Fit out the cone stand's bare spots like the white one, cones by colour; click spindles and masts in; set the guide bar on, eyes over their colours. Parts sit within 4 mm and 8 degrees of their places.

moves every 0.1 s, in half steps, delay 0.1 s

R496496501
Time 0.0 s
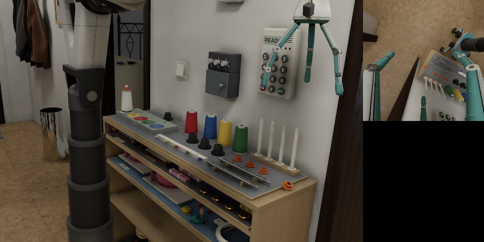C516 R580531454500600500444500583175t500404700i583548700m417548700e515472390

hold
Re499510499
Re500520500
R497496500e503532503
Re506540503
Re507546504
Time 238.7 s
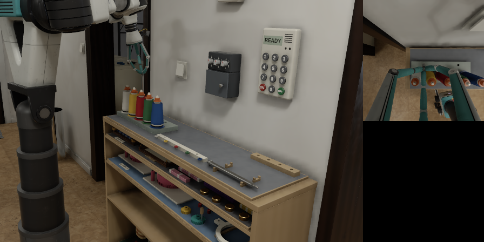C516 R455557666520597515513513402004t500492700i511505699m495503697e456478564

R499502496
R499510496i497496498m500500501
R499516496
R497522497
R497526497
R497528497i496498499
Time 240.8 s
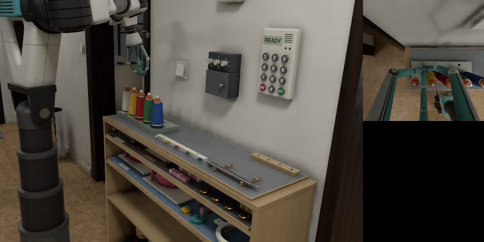C516 R454559666520597515513512402000t500494699i510505700m499502696e457480564

Rt500508497i487490494m505497498e503518500
Rt500506497i490492495m502499499e507538502
Rt500505498i493493496m500501500
Rt500503499i495494497m498501501
Rt500502500i496496498m499501501e497556503
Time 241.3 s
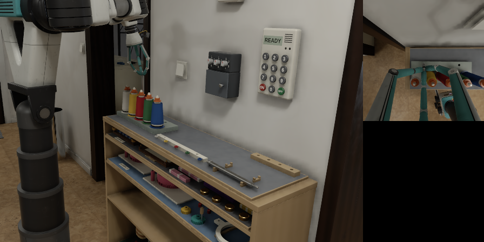C516 R454559666520597515513513402003t500493699i511505700m497503697e458484564

R499496496t500501500i498498500m501500500
Rt500500499i500501500
Rt500500499i501501500m500500499
R499496496t500499499m499500499
R497488494t500498500i502501500m498501500
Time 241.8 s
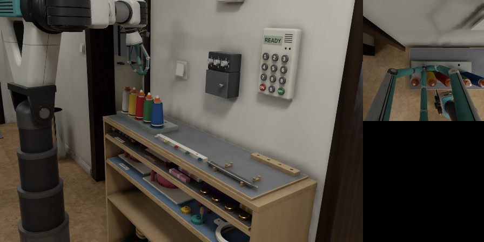C516 R454558666520597515513513402006t500491699i512506700m496504697e459490564

R496476490t500494500i504503500m495503500
R499462476t500487500i508505499m488506501
R505452456i506504500m488506502
R524458427500504503500t500494501m491504502
R540474400500506506500i500501500m496502501
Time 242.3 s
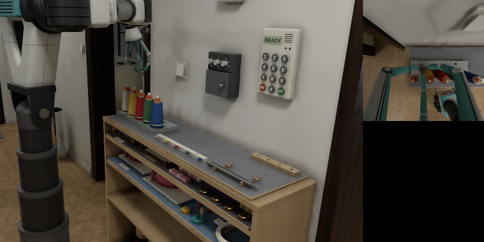C516 R455552661521597515512513402030t500477699i520511700m483510699e468487561

R557496381498512510500
R567510371498516513500
R571522367498520516500m499500501
R571524367498522518500m499500500
R570528368497522520500
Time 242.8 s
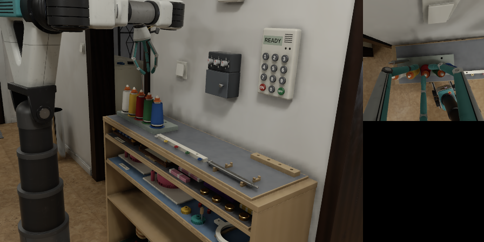C516 R468554636514598514500514401031t500478700i519511699m481511700e497492542

R568526369497524520500
R568528369497524520500
R567526371498524518500
R567528371498524518500e574526364
R567528371498524518500
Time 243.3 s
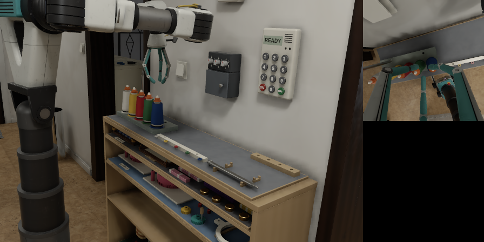C516 R483560609503599512482513402031t500478700i519511699m481511699e517499516

R568528369497524520500
R568528369497524520500
R568528369498524518500
R568526369498524518500
R570526371498522518500
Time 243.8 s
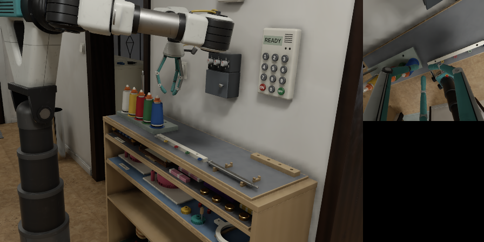C516 R497566582491599512464508407031t500478700i519511699m481511699e526504485

R570526371498522518500e505500344
R570528371498524518500e496490347
R570528371498524518500
R568528369498524518500
R570528371498524518500
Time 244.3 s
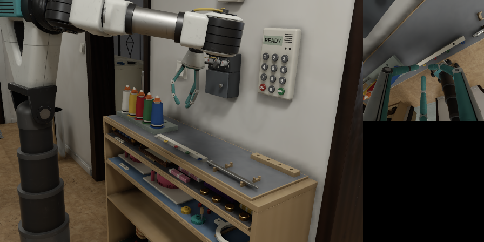C516 R510571558481597514450502413031t500478700i519511699m481511699e527503460

R570528371498524518500
R570528371498524518500
R571528369498522518500
R573526371498522518500
R573528371498524518500
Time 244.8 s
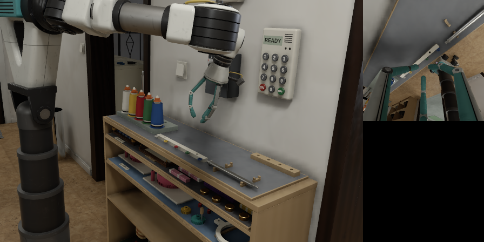C516 R526578530470594517436493424031t500478700i519511699m481511699e519498430

R573528371498524518500
R573528371500524517500
R571526369500522517500
R570528371498522516500
R568530372498520513500
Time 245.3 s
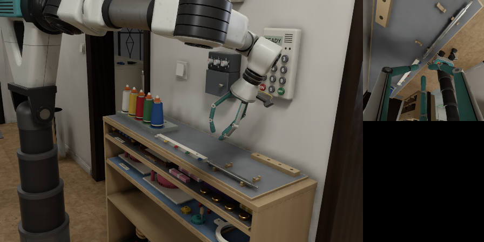C516 R541584504461589523425484436031t500478700i519511699m481511699e512494418

R562536383498514510500
R555540396498510507500
R536548423
R519552451
R505546476
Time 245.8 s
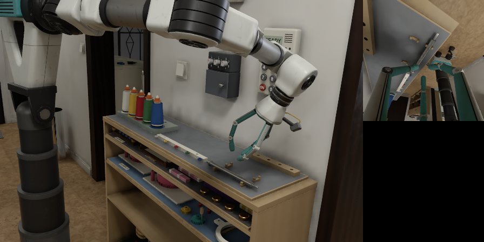C516 R551593484458587526422479441031t500478700i519511699m481511699e511494417

R499534493
R496520499e504516510
hold
hold
hold
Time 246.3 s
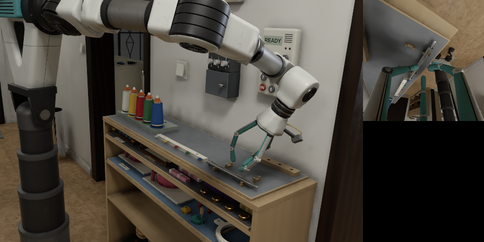C516 R551598483458587525422479441031t500478700i519511699m481511699e512496417

hold
R497496500
hold
hold
R496498504
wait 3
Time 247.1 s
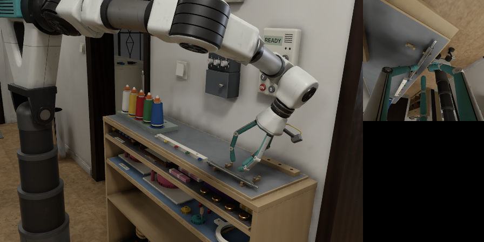C516 R551598484458587525422479441031t500478700i519511699m481511699e512496418

R496504504t500502499i499499500
R494514506m501500500
R493528510500502500500t500507498i492495498m507496498
R490540513t500501500i498499500m501499500
R489546511t500502500i496498499m503498499
R489544508500502500500t500508498i489494497m511494497e505532514
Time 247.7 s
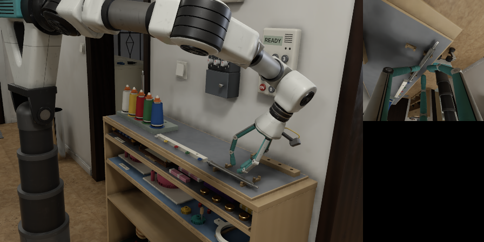C516 R551603486458587526421479442022t500482699i514508699m484509698e513499419

R493532504t500501500i498499500m502499500e504530510
R493522501t500497501i504502502m497502502e500526506
Ri510503503m493504503
Rt500497501i509502502
Rt500499500i503501500
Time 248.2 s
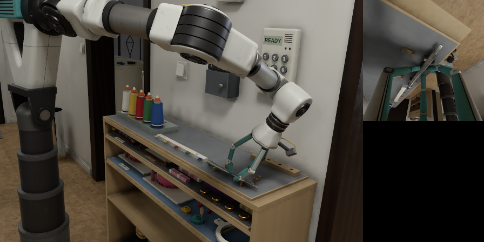C516 R550609486458587526421479443023t500482699i515509700m485509699e513502420

Ri500500499
Rt500501500i499499500
hold
Rt500504500i496498500m505498500
Rt500505500i495497500
Rm505497500
Rt500501499i498499499m502498499
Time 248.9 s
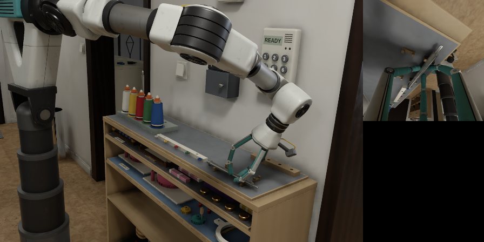C516 R550609486458587526421479443018t500484700i513508700m488508700e513502420

Rt500508497i490494496m510493496
Rt500515494i482489491m518488491
Rt500520493i478485490m522485489
Ri483486491m517486491
Rt500520493i487485493m513485493
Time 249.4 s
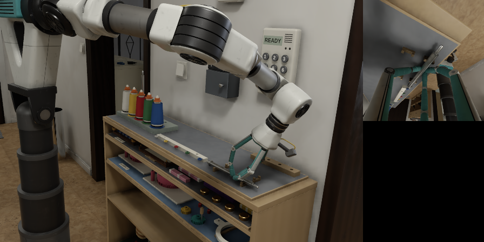C516 R550609486458587526421479443009t500485699i506507697m495507697e513502420

Rt500519493i488484493m512484493
hold
hold
Ri489483493m511483493
hold
Ri489482493m510482493
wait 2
R499492501t500520493i491482494m509482494
R499484501
R497468503m507482494
R496450504
R487434510t500521492i492483494m506482494
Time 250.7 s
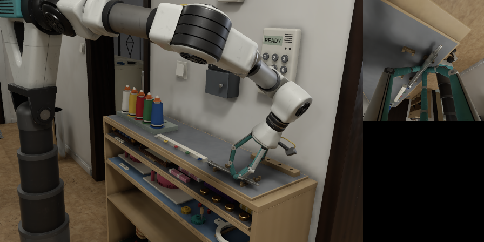C516 R550607486458587526421479443008t500484699i506505698m496505698e512500419

R477420519501496499500
R458414538504490493500t500522492i494483494m505483494
R440414556507484487500
R430426568510476479500
R424440571514468475500
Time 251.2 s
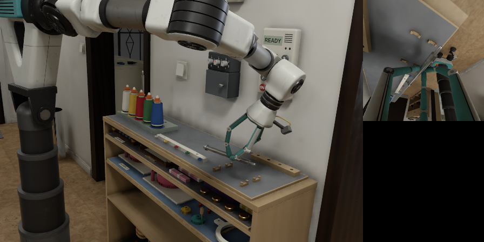C516 R543591493461589525423484438008t500483699i506504697m495504697e509492414

R423456572515464472500
R424466571516462471500
R425472570516462471500
R428476570517462469500
R431476573517462469500
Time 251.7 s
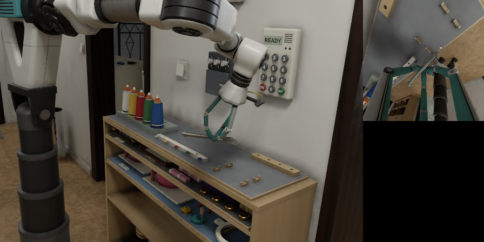C516 R529584507473593526441506420008t500483699i506504697m495504697e507488411

R435476574517462469500
R438472577517462469500
R442470578516462471500
R448468581516462471500
R455466583516464471500
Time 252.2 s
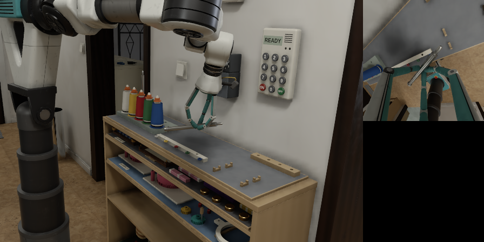C516 R518579523486594531468526409008t500483699i506504697m495504697e509491414

R461466583517464469500t500524491i495484495m505483495
R466462583517462469500
R472460583517462469500
R476460585517462469500
R483460586517462469500
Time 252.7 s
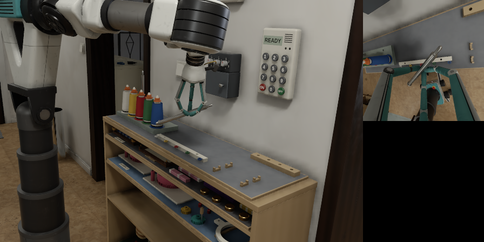C516 R512572540497592540500540408008t500483699i506504698m495504698e514501421

R488460582516464471500
R492464566513470476500e515526536
R494474548510478482500e510512521
R495480535507484487500e510486513
R497482528507488490500e510464507
